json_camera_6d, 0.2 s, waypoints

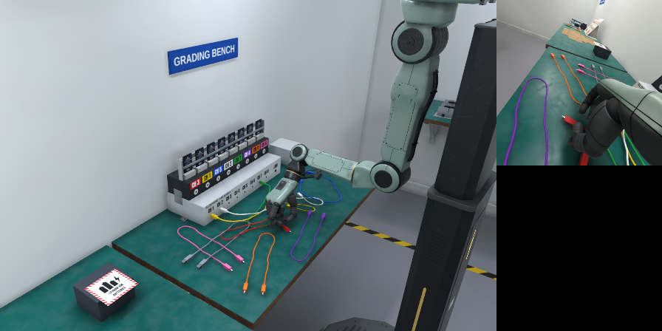R 131 214 1456, 10 96 25, -83 22 -51, 11, tips 23 35 129, 23 78 131, 8 52 90, -14 49 80. Base. Camera 860, 2 -90 -45
{"arm": {"position": [0.131, 0.214, 1.456], "rotation": [0.552, 0.158, -0.819, -0.828, 0.223, -0.515], "gripper": 0.011, "thumb": [0.023, 0.035, 0.129], "index": [0.023, 0.078, 0.131], "middle": [0.008, 0.052, 0.090], "ring": [-0.014, 0.049, 0.080]}, "base": [0.000, 0.000, 0.000]}

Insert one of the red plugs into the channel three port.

{"arm": {"position": [0.137, 0.235, 1.456], "rotation": [0.546, 0.168, -0.821, -0.833, 0.217, -0.510], "gripper": 0.011, "thumb": [0.022, 0.035, 0.129], "index": [0.023, 0.078, 0.131], "middle": [0.008, 0.052, 0.090], "ring": [-0.014, 0.049, 0.080]}, "base": [0.000, 0.000, 0.000]}
